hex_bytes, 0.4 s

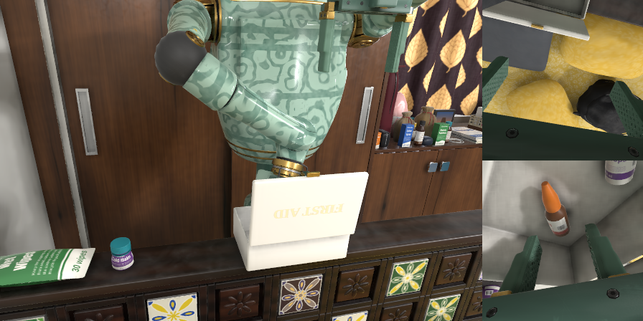R 71 378 576, -25 89 -39, 84 0 -54, 48. L 186 29 512, 0 100 0, 97 0 22, 108. Camera 427, 1 36 93, 100 -2 0

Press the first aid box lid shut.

5826A45A77FB9507FA91672264ABC18047EE7FEBE4
